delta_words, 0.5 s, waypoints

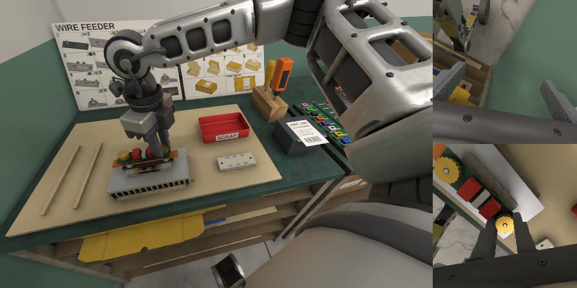R -136 288 280, 0 100 0, 29 0 96, 24. L -313 162 -289, 0 100 0, -86 0 -51, 110. Base. Head -30 45. Camera 408, 0 70 71, 100 0 0

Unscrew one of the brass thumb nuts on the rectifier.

R right 1 down 10 ccw 34 close 24 L right 0
